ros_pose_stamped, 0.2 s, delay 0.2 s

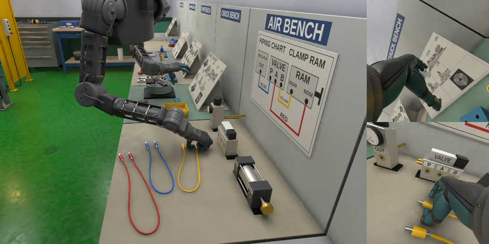R 431 -187 849, -10 31 -95, 93 36 2, 21, tips 17 22 106, 17 71 107, 6 44 74, -10 41 66. L 170 260 1023, 25 66 -71, -75 -34 -57, 96, tips 15 12 123, 21 -106 124, 4 -106 125, -13 -107 122. Base. Camera 710 -1111 1445, -32 84 -44, 93 36 1
right_pose: {position: {x: 0.4313, y: -0.1873, z: 0.8490}, orientation: {x: -0.557, y: -0.814, z: -0.100, w: 0.130}}
right_gripper: {position: 0.0206}
right_thumb: {thumb_x: 0.0166, thumb_y: 0.0217, thumb_z: 0.1063}
right_index: {index_x: 0.0171, index_y: 0.0709, index_z: 0.1074}
right_middle: {middle_x: 0.0059, middle_y: 0.0436, middle_z: 0.0743}
right_ring: {ring_x: -0.0099, ring_y: 0.0406, ring_z: 0.0663}
left_pose: {position: {x: 0.1703, y: 0.2599, z: 1.0228}, orientation: {x: -0.816, y: 0.437, z: 0.049, w: 0.375}}
left_gripper: {position: 0.0960}
left_thumb: {thumb_x: 0.0150, thumb_y: 0.0120, thumb_z: 0.1231}
left_index: {index_x: 0.0211, index_y: -0.1056, index_z: 0.1242}
left_middle: {middle_x: 0.0039, middle_y: -0.1062, middle_z: 0.1253}
left_ring: {ring_x: -0.0126, ring_y: -0.1069, ring_z: 0.1215}
base: {forward: 0.0000, left: 0.0000, turn_left: 0.000}

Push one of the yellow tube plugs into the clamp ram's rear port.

right_pose: {position: {x: 0.4249, y: -0.1906, z: 0.8496}, orientation: {x: -0.565, y: -0.808, z: -0.101, w: 0.128}}
right_gripper: {position: 0.0130}
right_thumb: {thumb_x: 0.0171, thumb_y: 0.0264, thumb_z: 0.1064}
right_index: {index_x: 0.0178, index_y: 0.0628, index_z: 0.1076}
right_middle: {middle_x: 0.0059, middle_y: 0.0436, middle_z: 0.0737}
right_ring: {ring_x: -0.0099, ring_y: 0.0407, ring_z: 0.0663}
left_pose: {position: {x: 0.1706, y: 0.2597, z: 1.0228}, orientation: {x: -0.816, y: 0.437, z: 0.049, w: 0.375}}
base: {forward: 0.0001, left: 0.0000, turn_left: 0.000}
